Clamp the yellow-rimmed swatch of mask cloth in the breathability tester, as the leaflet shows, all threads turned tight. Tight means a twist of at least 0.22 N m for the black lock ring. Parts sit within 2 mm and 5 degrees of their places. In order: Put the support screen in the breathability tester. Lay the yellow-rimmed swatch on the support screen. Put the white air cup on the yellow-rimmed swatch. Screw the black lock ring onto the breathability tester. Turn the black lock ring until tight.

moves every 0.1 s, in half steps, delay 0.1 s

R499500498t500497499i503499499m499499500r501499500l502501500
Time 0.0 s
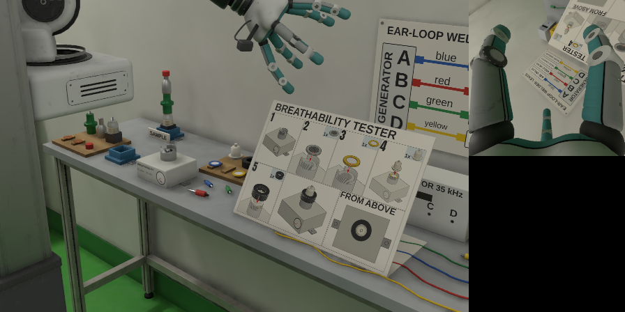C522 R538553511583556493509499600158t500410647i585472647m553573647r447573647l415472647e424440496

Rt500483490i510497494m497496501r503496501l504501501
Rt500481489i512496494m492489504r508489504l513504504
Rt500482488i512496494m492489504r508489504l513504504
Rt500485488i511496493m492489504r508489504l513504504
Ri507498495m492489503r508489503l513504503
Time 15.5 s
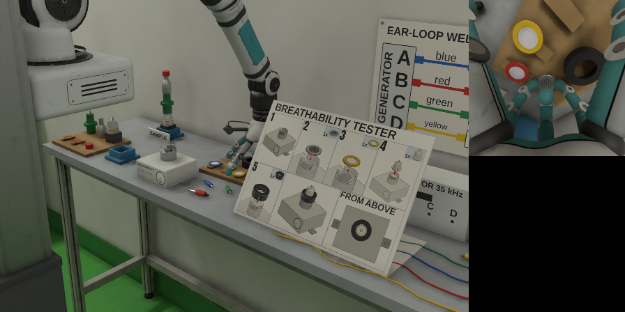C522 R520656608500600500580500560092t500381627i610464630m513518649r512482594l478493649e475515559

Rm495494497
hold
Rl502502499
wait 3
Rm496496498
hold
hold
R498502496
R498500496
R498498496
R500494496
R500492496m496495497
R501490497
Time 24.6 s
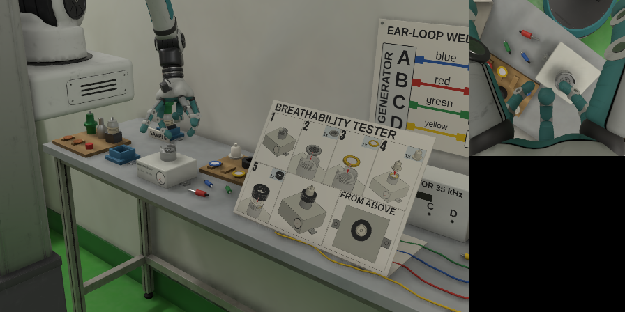C522 R461628604511593466453535581098t500381627i610464630m518525647r512482594l471490647e438486569

R519502493497464495500
R520504495498462496500
R520504495498462496500
R520506495498464496500
R518508496498464496500
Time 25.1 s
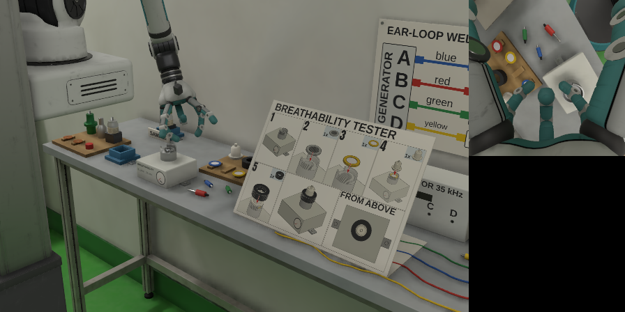C522 R467629603527592470429540558098t500381627i610464630m518525647r512482594l471490647e436485569

R518508496499464498500
R519508498499464498500
R521510497499462498500
R518510496499462498500
R519510498499464498500
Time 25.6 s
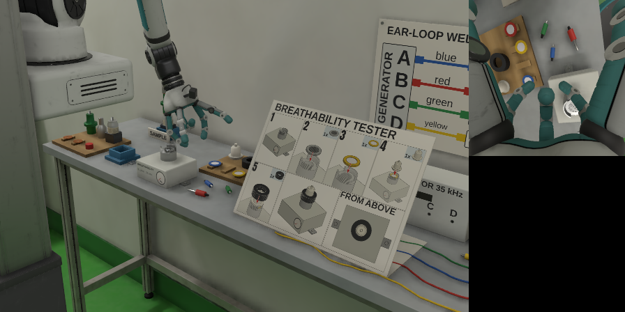C522 R473632603537591480414542529098t500381627i610464630m518525647r512482594l471490647e437485569

R519510498496464497500
R519508498496464497500
R519508498496464497500
R520508499496464497500
R520508499496464495500
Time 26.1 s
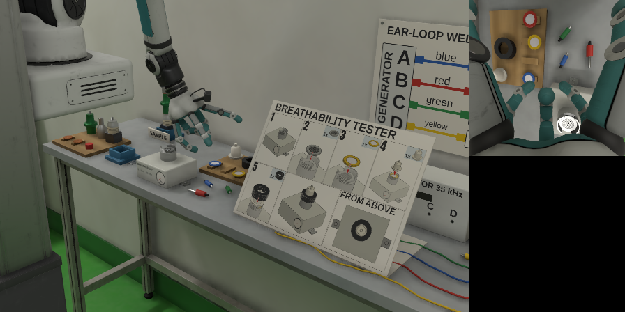C522 R478635604544590491410544497098t500381627i610464630m518525647r512482594l471490647e439486569

R520508499494464496500
R521508498494464496500
R523506498495464494500
R521506497494464492500
R520506495492466493500
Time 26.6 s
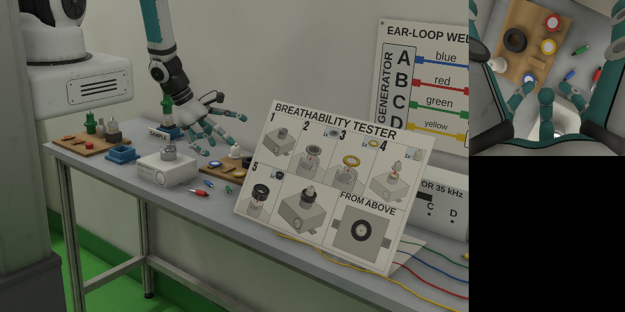C522 R484637605548588501417545467098t500381627i610464630m518525647r512482594l471490647e442487568

R522506496492466493500
R526506494492466493500
R528506489492466493500
R530506483492468493500
R530506479494470492500
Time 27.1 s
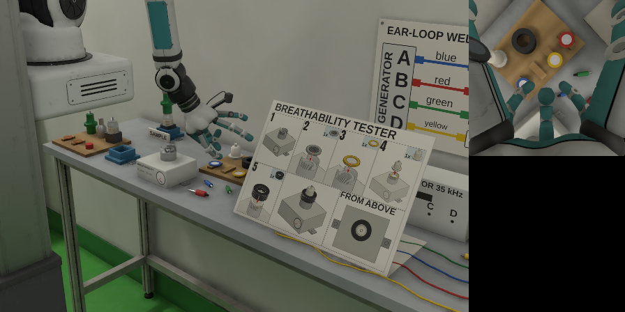C522 R491640604552585512439546436098t500381627i610464630m518525647r512482594l471490647e447489568

R530504479495476494500
R525504479496482495500
R515502484496490497500
hold
hold
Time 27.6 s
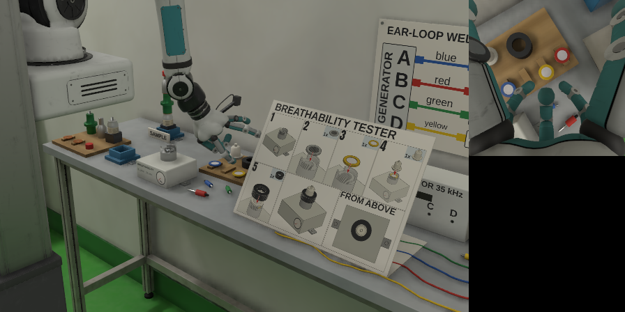C522 R498641599553583518455545422098t500381627i610464630m518525647r512482594l471490647e453491565

hold
R514508502
R525518506
R527528505
R522532505
